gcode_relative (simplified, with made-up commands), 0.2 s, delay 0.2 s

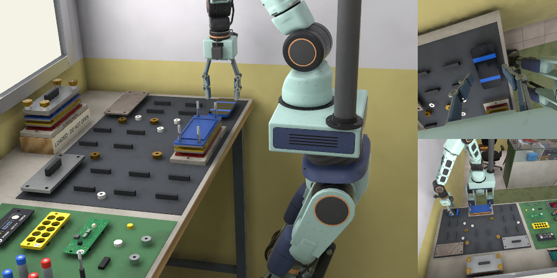R 335 -259 66, 0 0 -100, -100 -2 0, 81. Base. Camera -194 1584 776, 27 -87 -41, -96 -28 -5

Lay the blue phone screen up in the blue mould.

G91 G1 X0.1 Y0.2 Z-3.7 A-0.2 B0.1 C0.0 S80.6
